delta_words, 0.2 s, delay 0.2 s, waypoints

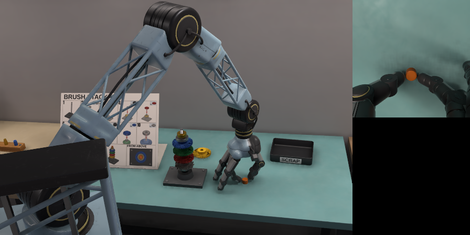R 174 946 1297, 1 100 1, -98 1 -20, 23, tips 0 -24 175, 30 100 175, 0 22 178, -30 100 175. Camera 975, -4 47 88, 100 8 0

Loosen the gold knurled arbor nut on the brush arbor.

R left 1 down 3 tipaway 0 open 9t500496501i500520487m500505499r500520487
